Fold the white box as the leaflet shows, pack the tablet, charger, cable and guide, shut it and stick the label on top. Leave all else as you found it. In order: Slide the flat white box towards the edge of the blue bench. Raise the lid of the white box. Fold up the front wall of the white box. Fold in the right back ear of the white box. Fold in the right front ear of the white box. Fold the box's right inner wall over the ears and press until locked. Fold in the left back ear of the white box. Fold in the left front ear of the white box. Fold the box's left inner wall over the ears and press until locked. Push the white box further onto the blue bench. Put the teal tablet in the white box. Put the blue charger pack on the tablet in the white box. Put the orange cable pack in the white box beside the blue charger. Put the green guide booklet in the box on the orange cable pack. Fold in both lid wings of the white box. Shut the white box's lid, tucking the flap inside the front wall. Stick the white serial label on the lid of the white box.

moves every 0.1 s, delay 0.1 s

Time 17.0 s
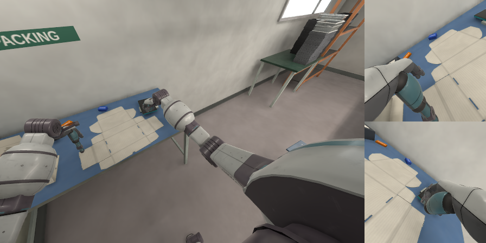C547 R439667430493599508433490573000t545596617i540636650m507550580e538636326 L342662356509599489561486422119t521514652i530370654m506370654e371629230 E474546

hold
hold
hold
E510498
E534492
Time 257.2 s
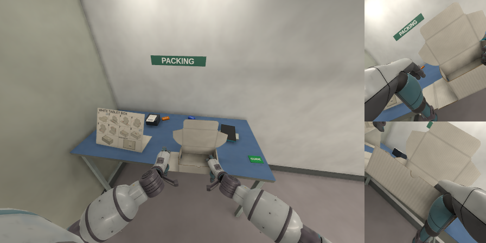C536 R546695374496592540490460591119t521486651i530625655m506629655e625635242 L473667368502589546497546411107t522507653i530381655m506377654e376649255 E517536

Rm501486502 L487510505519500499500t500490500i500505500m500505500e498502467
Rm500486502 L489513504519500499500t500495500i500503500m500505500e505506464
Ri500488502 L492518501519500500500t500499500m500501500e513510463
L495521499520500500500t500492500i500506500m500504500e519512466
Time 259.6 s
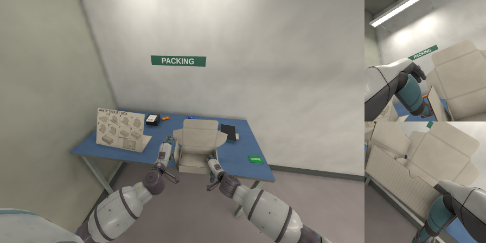C536 R547696374496592539491461591119t521486651i530625655m506630654e625635242 L484651384523562575506576436081t520492653i530391655m506390654e383653255 E517536

Rm500491502 L511501503492500499500t502500501
L506501502496500500500
hold
L501501501
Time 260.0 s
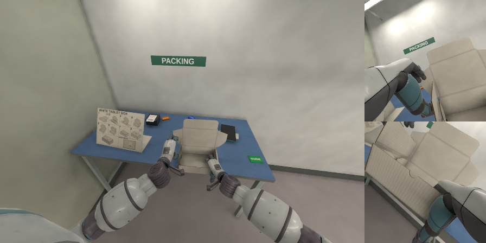C536 R547696374496592539491460591119t521486651i530626655m506630655e625635242 L489651385524571567507567426081t521492654i530391655m506390654e385653263 E517536

Lt502501500
hold
Rm500491501
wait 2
Lt501501499
hold
Lt501502499
hold
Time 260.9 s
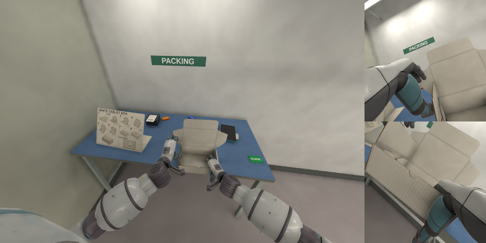C536 R547696374496592539491461591119t521486651i530626655m506630654e625635242 L489651385524571566507567426082t522493653i530391655m506390654e385653263 E517536

Rm500492502
Lt500501500
Lt500501501
hold
hold
hold
Rm500492501
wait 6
Lt500501499
hold
Ri501487503
hold
hold
hold
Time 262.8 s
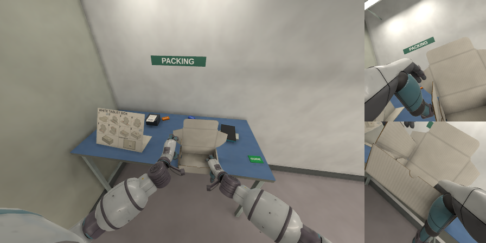C536 R547696374496592539491461591119t521486651i530626655m506630654e625635242 L489651385524571566507567426082t521494653i530391655m506390654e385653263 E517536

hold
Lt500501501
Rm500493502
Lt501501501
Lt501501500
hold
hold
hold
hold
Ri500486503
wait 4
Lt501500499
Rm499492501
L501502502499500499500
L503502503497499498500t501501500
Rm500493501 L506502505495498496500
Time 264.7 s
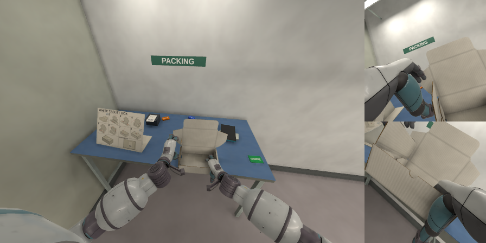C536 R547696374496592539491461591119t521486651i529626655m506630654e625635242 L489651385524571566508566425082t521493653i530391655m506390654e385653263 E517536

L512505506492495493500
L518508508490493491500t501500501
L521514507489493490500e536516506
L521520507489492489500t504499501e536516502
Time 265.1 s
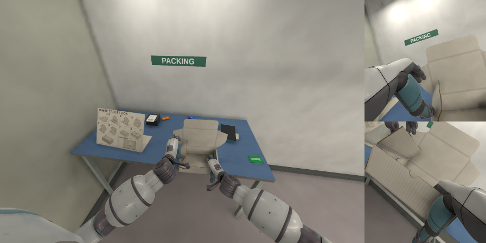C536 R547696374496592539491461591119t521486651i529626655m506630654e625635242 L495653387528576559520555419083t519494653i530391655m506390654e394657265 E517536

L516525506489491488500
L511528505490491489500t504501500
L504529504492491490500t503502500
L499528504494489492500t502503500e523510486
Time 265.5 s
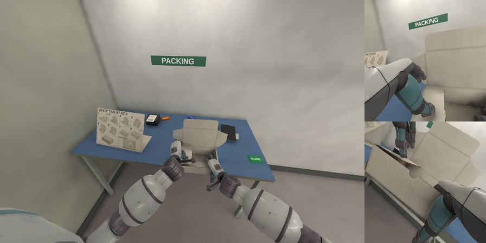C536 R546696374496592539491461591119t521486651i530626655m506630654e625635242 L500664388534579550538537415080t523491654i530391655m506390654e408663264 E517536

L496525503495488495500
L495519503496488499500t499502500
Ri501487503m500493502 L496512502498491501500t498502500
L498507502499494502500t497501499
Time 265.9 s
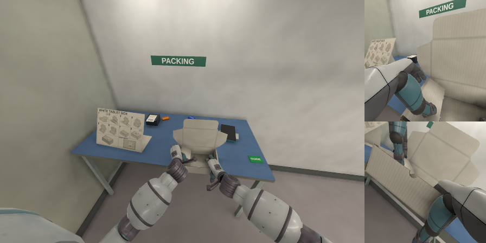C536 R547696374496592539491461591119t521486651i530626655m506630654e625635242 L499672388531581550553529420083t525494654i530391655m506390654e418666259 E517536

Lt496501499
Lt496500499
Lt495500500
L500502502t495499500
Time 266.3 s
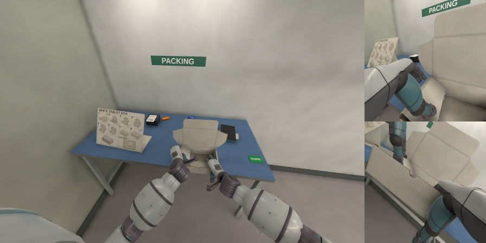C536 R547696374496592539491461591119t521486651i530626655m506631655e625635242 L498673389528581551556529422084t524495653i530391655m506390654e421667259 E517536

hold
Lt495498500
hold
L499503502500499502500t495498500
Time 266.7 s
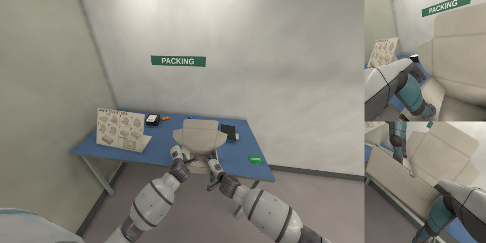C536 R546696374496592539491461591119t521486651i530626655m506631655e625635242 L498673389528581551556529422084t522495653i530391655m506390654e421667259 E517536

R500514499 L499505503500497505500
L499507504499494510500t496497500
R501515498 L500509505498493514500
L501508506497493517500e519500516
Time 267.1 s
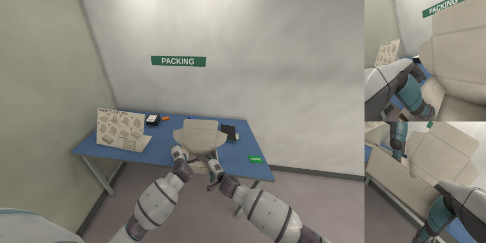C536 R547696374496592539491460591119t521486651i530626655m506630655e625635242 L497675389517584552558534426083t520495653i530391655m506390654e425668260 E517536

L501508508496494517500t499497500e517498521
R500515499i500486503 L501508510494494517500e514495529
L501509511493493516500t500497500e511492536
Rm500492501 L499507512492494514500e512492532
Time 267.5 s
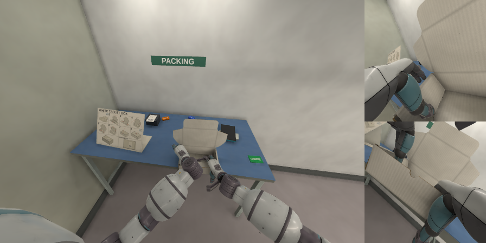C536 R546696374496592540491460591119t521486651i530626655m506631655e624635242 L496678392491588546555543429082t519493653i530391655m506390654e433667269 E517536

L496506511492495511500t501497500e514494523
L494504509493496508500e510495515
R501515498 L492503506496498505500
L491503505498499503500t499493501
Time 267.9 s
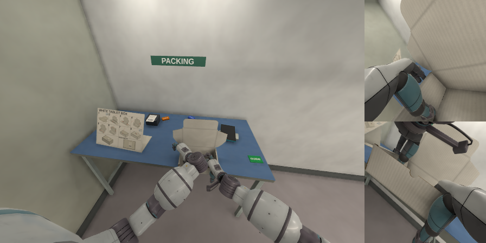C536 R546696375496592540491460591119t521486651i530626655m506631654e624635242 L494679394476590535555543428087t522498653i530391655m506390654e438664279 E517536

L491502504t497490501
L491502504t495488501
L490502503t494486501
L491502503t493484501
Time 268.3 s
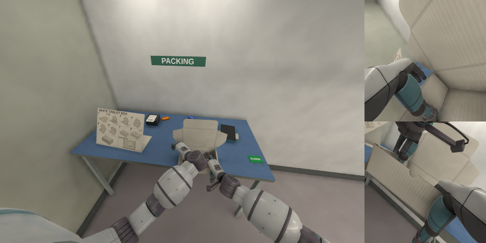C536 R546696374496592540490460591119t521486651i530627654m506631654e624635242 L492678394475591534555542428090t526501653i530391655m506390654e438664280 E517536

Rm499491502 L492502503t491482501
L492502504t489480500
Lt487478500
Lt486477500
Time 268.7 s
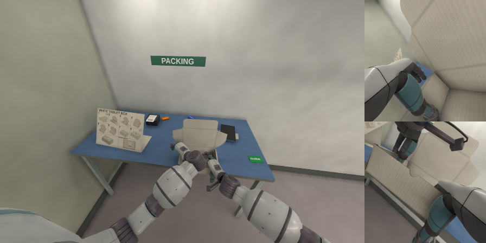C536 R546696374496592540490460591119t521486651i530627654m506631654e624635242 L491678394475591534556542428091t528502653i530391655m506390654e437664279 E517536

Lt485475499
Lt485474499
Rm499490502 Lt484472499
L492502504t483471498
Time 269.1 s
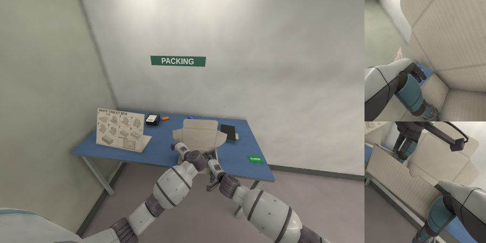C536 R546696374496592540490460591119t521486651i530627654m506631654e624635242 L491678394475591534556542429089t527500653i530391655m506390654e437664279 E517536

Lt483470498
Lt482469497
L491504504t482468497
L491506504t482468496
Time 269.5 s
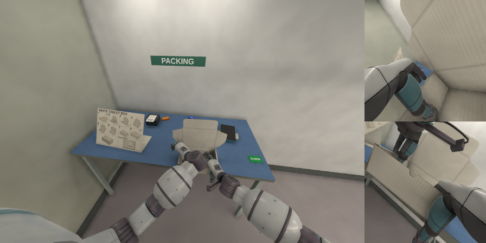C536 R546696374496592540490460591119t521486651i530627654m506631654e624635242 L492678394475591534556542429087t526498653i530391655m506390654e438664279 E517536

L491507504500502503500t482468496
L490507504t482468496
L488504505t481469496
Rm499489502 L487502505
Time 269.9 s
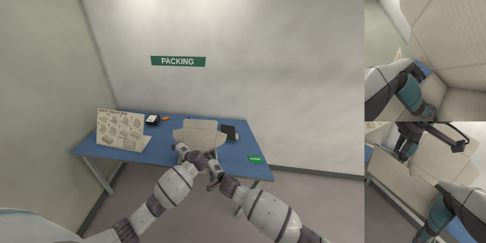C536 R546696375496592540490460591119t521486651i530627654m506631654e624635242 L492679394476591533557541429083t524495653i530391655m506390654e438664279 E517536

L486501505t481469495
L487502505t480469495
L489506504
L490509504t480468495
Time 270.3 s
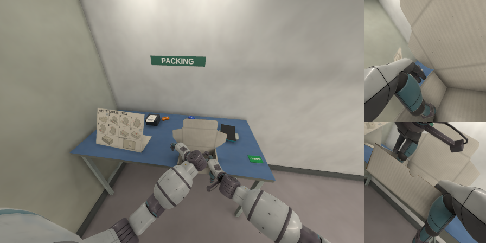C536 R546696374496592540490460591119t521486651i530627654m506631654e624635242 L492679394475591533557541429083t523494653i530391655m506390654e438664279 E517536

L489511504
L488512504
L487512505
Rm499488502 Lt482473495
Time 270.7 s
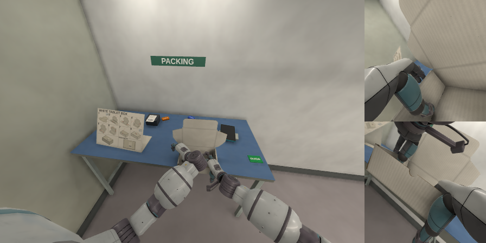C536 R546696375496592540490460591119t521486651i530627654m506631654e624635243 L493680394476591533557540429079t521490653i530391655m506390654e439664279 E517536

hold
Ri499485503 Lt481475496
Lt481476496
Lt481477496
Lt481478496
Rm498487502 Lt481479496
L489509505t481480496
L493508504t482480497
